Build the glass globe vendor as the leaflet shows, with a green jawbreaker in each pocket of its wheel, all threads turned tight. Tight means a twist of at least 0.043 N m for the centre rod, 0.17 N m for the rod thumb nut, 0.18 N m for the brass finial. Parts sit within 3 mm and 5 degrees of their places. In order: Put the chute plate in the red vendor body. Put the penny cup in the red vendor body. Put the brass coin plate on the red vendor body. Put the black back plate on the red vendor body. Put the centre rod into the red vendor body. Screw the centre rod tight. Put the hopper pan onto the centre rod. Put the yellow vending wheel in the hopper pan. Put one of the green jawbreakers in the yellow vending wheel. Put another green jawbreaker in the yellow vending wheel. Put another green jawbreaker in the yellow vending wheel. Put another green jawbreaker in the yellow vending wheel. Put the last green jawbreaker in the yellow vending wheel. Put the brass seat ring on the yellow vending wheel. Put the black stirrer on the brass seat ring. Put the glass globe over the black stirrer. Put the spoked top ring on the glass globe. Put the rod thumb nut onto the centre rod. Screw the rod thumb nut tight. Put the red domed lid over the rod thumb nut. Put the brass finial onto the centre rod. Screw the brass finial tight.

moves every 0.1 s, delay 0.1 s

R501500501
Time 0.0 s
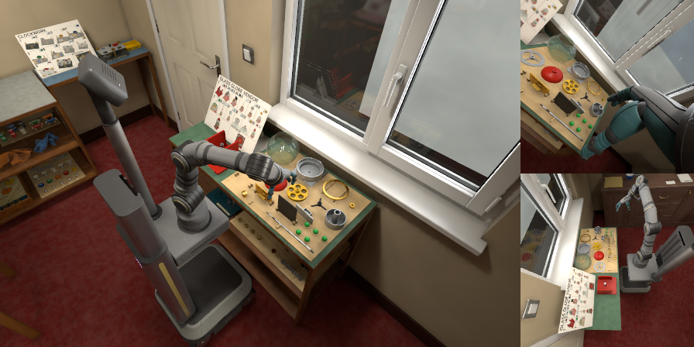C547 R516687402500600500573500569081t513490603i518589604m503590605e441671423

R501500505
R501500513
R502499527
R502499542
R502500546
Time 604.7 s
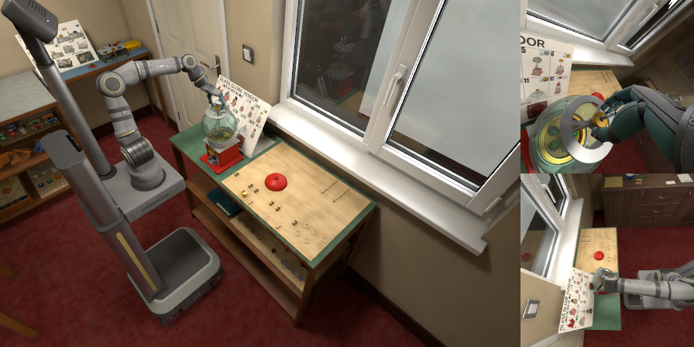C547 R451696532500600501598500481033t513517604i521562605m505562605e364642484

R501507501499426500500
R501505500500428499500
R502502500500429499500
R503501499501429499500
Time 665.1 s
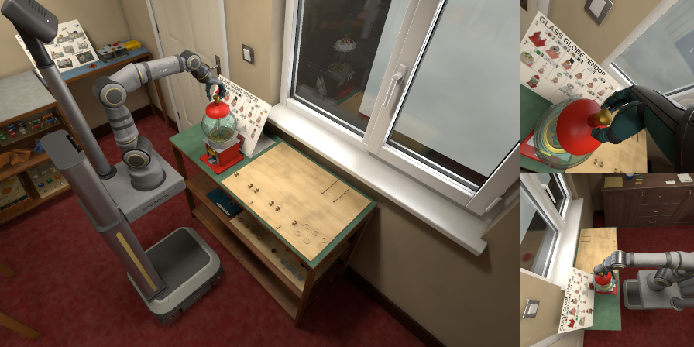C547 R450685531494600494571509570033t512516604i520562605m506562605e375638466

R503498501505423498500
R503499501505422499500
R502499501505422501500t500503500i500497500m500498500
R502500501505421502500t500505500i500495500m500496500
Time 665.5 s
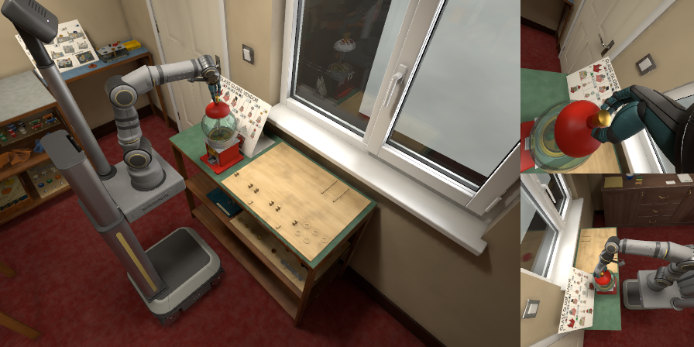C547 R451684531501600495495505600032t512517604i520562605m506562605e388638468

R501500501504425503500t500505500i500495500m500496500
R501500500504445502500t500504500i500495500m500496500
R501500499502468502500t500504500i500494500m500496500
Rt500499500i499499500m500496500
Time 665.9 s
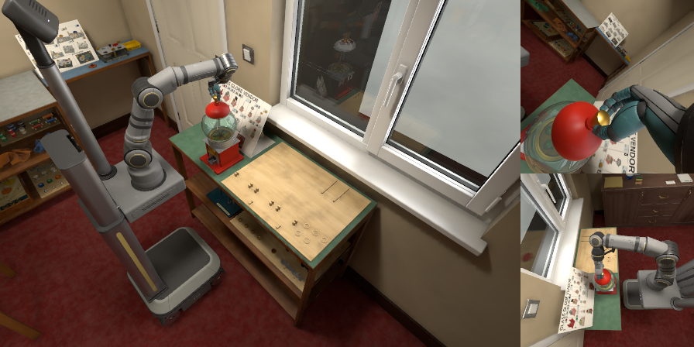C547 R451684532501600500433501574023t513522605i521557606m505557605e404644473

R500500499500500501500t500502499i499497499m500499500
R500500499500523501500t501508498i499495498m500497499
R501500499500546500500t501515496i499492498m500495498
R500499499500564500500i499492498m500494498
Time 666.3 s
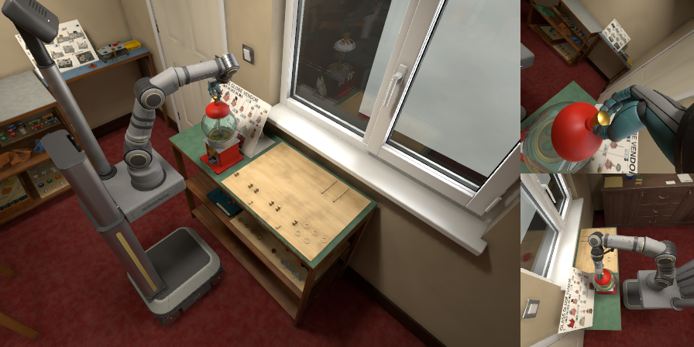C547 R451684532500600499448501585021t512522604i520556605m506556605e400642472

R500499499500573500500t502514496i499492498
R500499499501576500500t502512497
R500499499501578500500t503514497m499494498
R500499499501578499500i498492498e445500493
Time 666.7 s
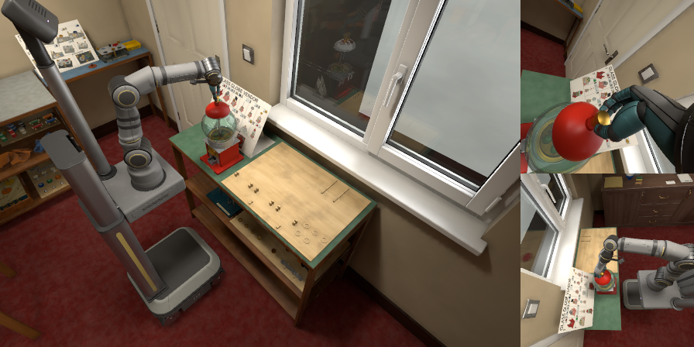C547 R451684532499600498525502597021t512523604i521556605m505557605e381638466

R500499499501578499500
R500500500501577499500t503513496m500493497
R501500500500577498500
R501501501500577498500
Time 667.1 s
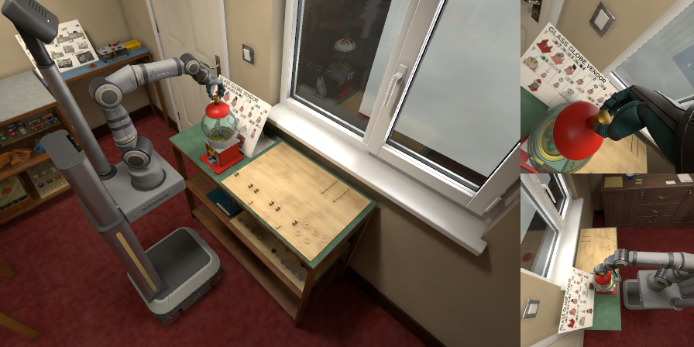C547 R451684532497600499589503545020t513524604i520557606m505557605e369638468

R501501501499577498500
R501499500500574498500
R502498500500570497500
R503498500501569497500t501506499i499494499m500496499
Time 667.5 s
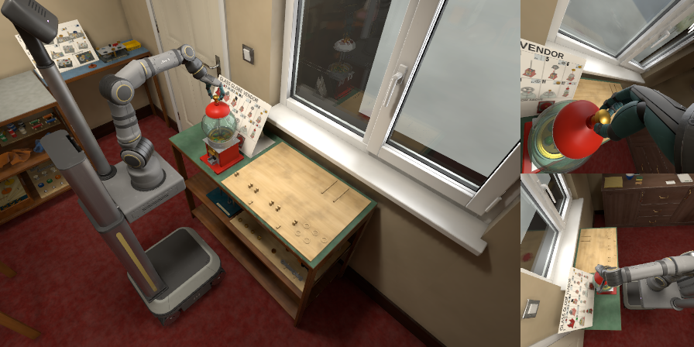C547 R450684532497600500594503467021t513524604i520558606m505557604e386638470

R503499500500572497500t499500500i500499500m500499500e577528535
R502500500498562498500t499500500i500501500m500501500
R501501500497542499500t501500499i500503500m500502500e525518534
Rt501500500i500504500m500503500
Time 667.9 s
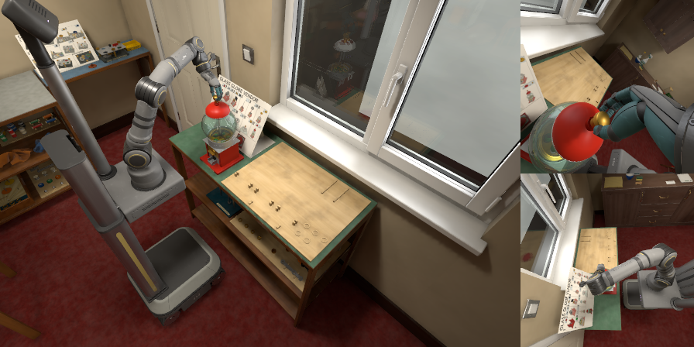C547 R451684532500600502554501416024t511521604i520558606m505558605e406646480

Rt501499500i500504500m500503500
R500500499499490500500t501497500i500504500m500504500
R500500499500466500500m500501500
R500499499500444500500
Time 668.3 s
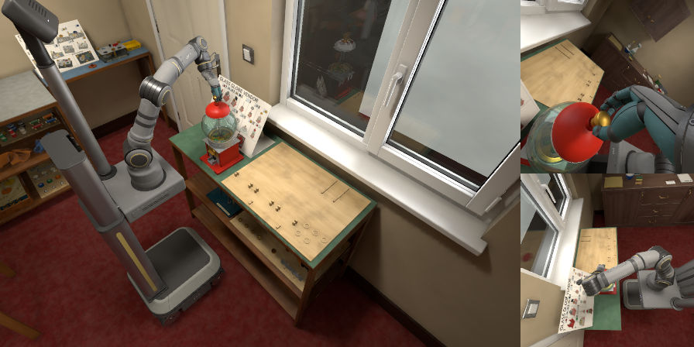C547 R451684532500600501558501418031t512518604i520563606m505562605e404645479

R499499499500431500500t500498500m500501500
R499500499500425500500
R500501499500423499500
R502499499501423498500
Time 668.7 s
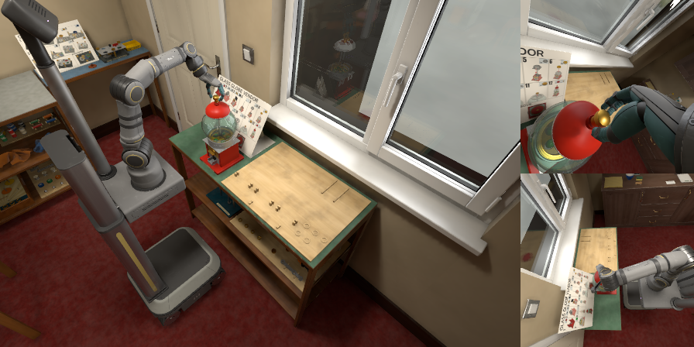C547 R450685532497600500598503483033t512517604i520563606m505562605e379638470

R503496499502424497500
R504495499503425497500
R504495499503425498500i500499499
R504497499502424499500
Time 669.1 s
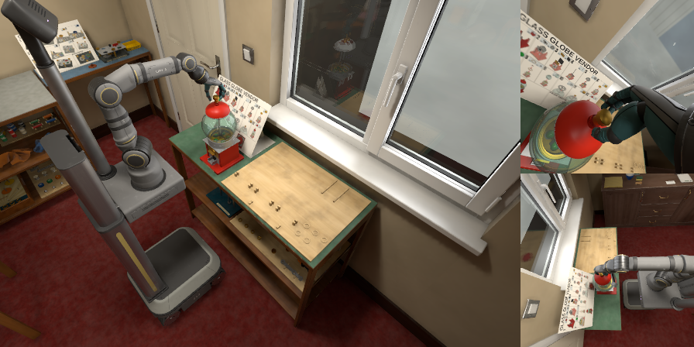C547 R450685531498600498579503561033t512517604i520563605m505562605e371638466

R504498500502423499500
R503499501502422499500
R503499502503421500500
R502499502502421501500t500504500i500496500m500496500
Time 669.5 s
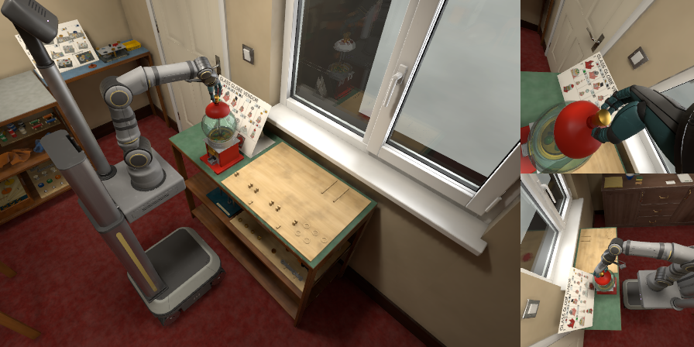C547 R451684531500600498508502600033t512517604i520562605m505562605e384638467

R502500502502421501500
R501500501502432501500t500504500m500496500
R501501500501454502500t500504500i500497500m500496500
Ri500496500m500496500
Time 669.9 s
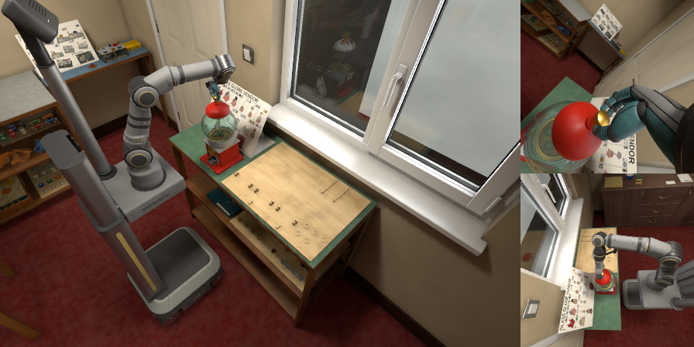C547 R451684532501600500435501576024t513521604i520558605m505557605e402643474

R500500499500491501500t500504500m500501500
R500500499500508500500t500503499i499500500m500499500
R500500499500532500500t501509498i499497499m500496499
R500500499500554500500
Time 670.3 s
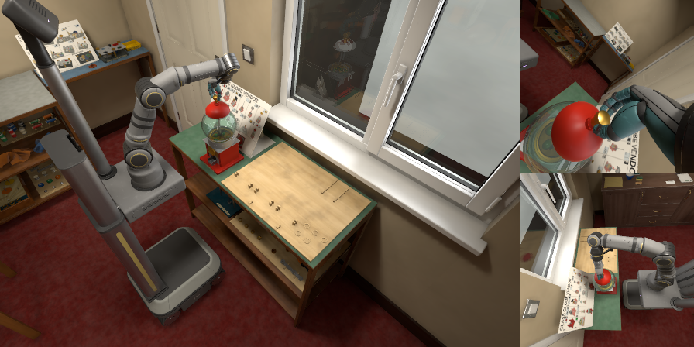C547 R451684532500600499440501580022t512523604i520558605m505558605e402643474

R500499499500569500500m500495498
R500499499501575500500t502511497i499495499m500494498
R500499499501577500500t502512497i499494499m500493498
R500499499501577500500t502514497i499493499
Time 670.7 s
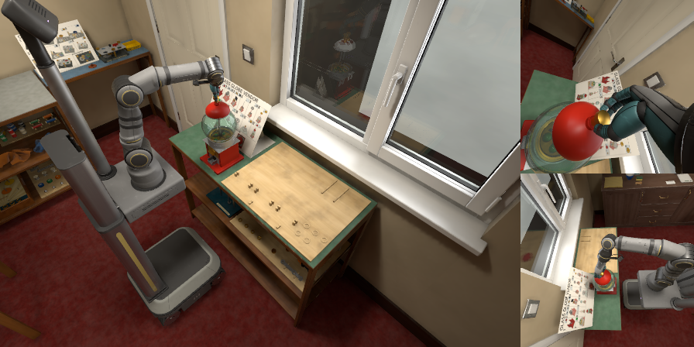C547 R451684532499600498513502599021t512523604i520557605m505557605e383638467

R500499500501576499500t502513496
R500499500501575499500i499493498m500492497e463502500
R501500501501574498500
R501500501500574498500
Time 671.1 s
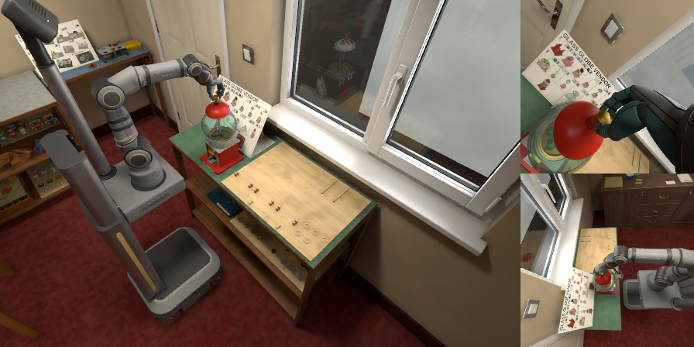C547 R451685532498600499587503549021t512524604i520557605m506557605e371638465

R501500501500575498500
R501500501500577498500
R502499500500578497500
R502498500500579497500
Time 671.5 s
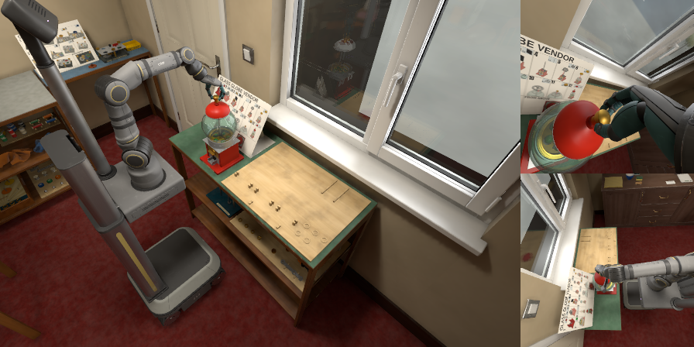C547 R450685532497600500595503469021t513524604i520558605m506557605e381638470

R503499500500579497500
R502499500499572498500
R502500500498551498500
hold
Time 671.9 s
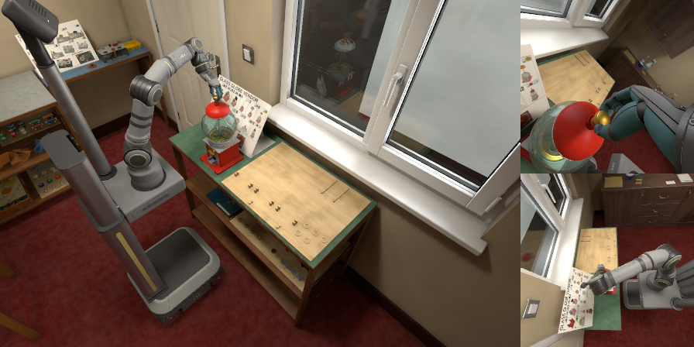C547 R451684532500600502556502417021t511523604i520556605m506557605e403645479

R501500499
Rt504513497m499493498
hold
hold
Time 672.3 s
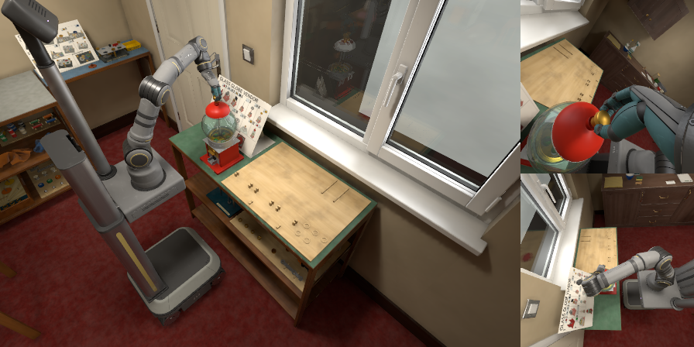C547 R451684532501600500548500412021t512523604i520556605m505556605e406646482

Rt502509498i499496499m500496499
Rt500502500i500499500m500499500
Rt500499500i500501500m500501500
Rt500499500i500502500m500502500
Rt500499500i500502500m500503500
Rt500498500i500503500m500503500
Rt500497500m500503500
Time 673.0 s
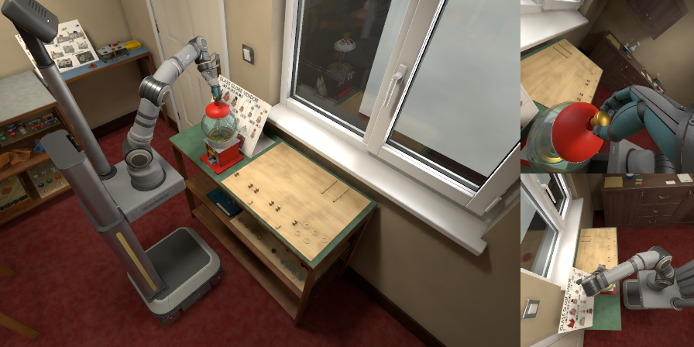C547 R451684532500600500548500412026t512520604i520559605m505559605e406646482

hold
Rt500497500i500501500m500502500
Rt501498500i500502500
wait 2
R501499500500493501500
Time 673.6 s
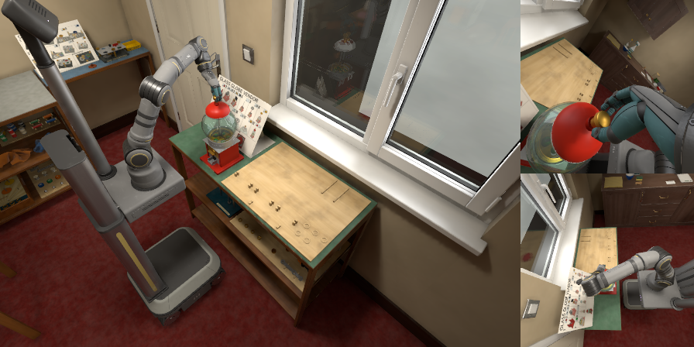C547 R451684532500600500548500412033t513517604i520562605m505562605e406646482

R501499500500472501500
R500499499500450500500
R499499499500434500500
R499500498500426500500
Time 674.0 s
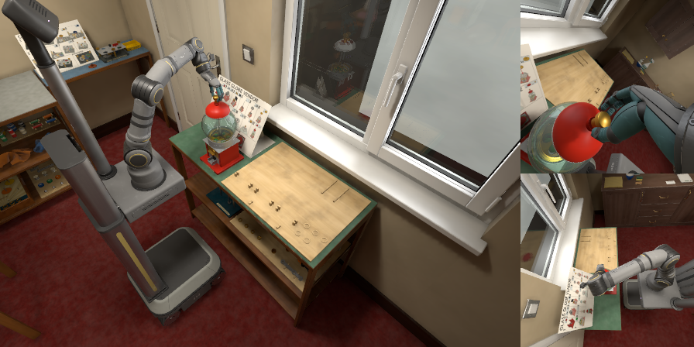C547 R451684532499600501585502448033t513516604i520562605m505562605e396641474

R500501499500423500500
R501500499500423498500
R503497499502423497500
R504495499503423497500
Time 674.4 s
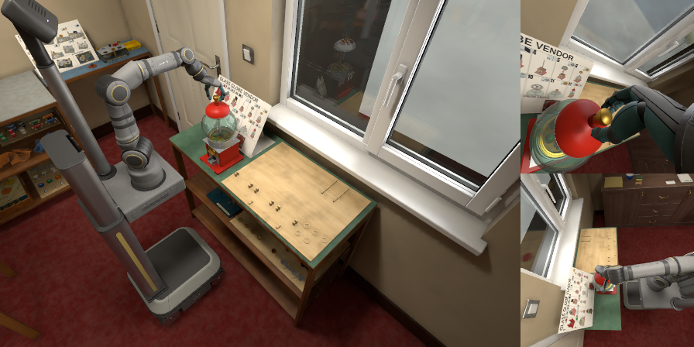C547 R450686532497600498598504519033t513516604i520562605m505562605e372638469

R504495498503423498500
R504496499503423498500
R504498500503423499500
R504499501503422499500
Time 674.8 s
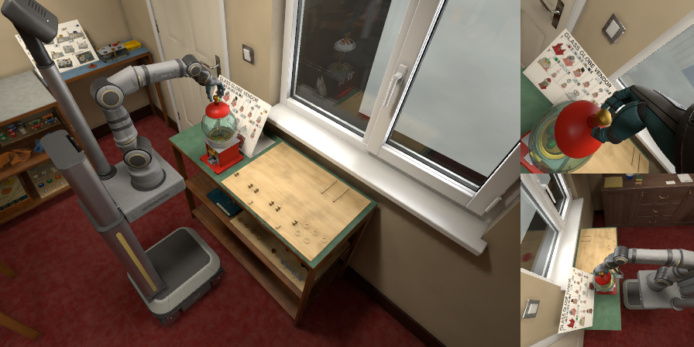C547 R450685531499600498542502591033t513516604i520562605m505562605e375638465

R503499502502422500500
R502499502502421500500t500504500i500497500m501496500
R501499502502421501500t500505500i500496500m501495500
R501500501501428501500t500505500i500496500m500495500
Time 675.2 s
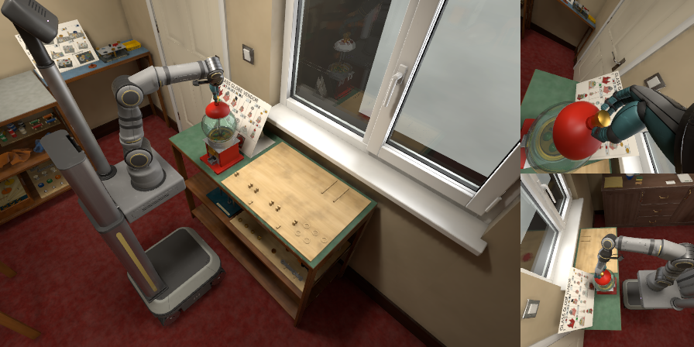C547 R451684532501600499460502592026t513520604i520559605m506559605e393640470

R501501500501450502500t500505500i500496500m500495500
Rt500504500i500496500m499500500
R500500499500489501500t500501500i500501500m500499500
R500500499500503500500t500506499i499498500m500497499
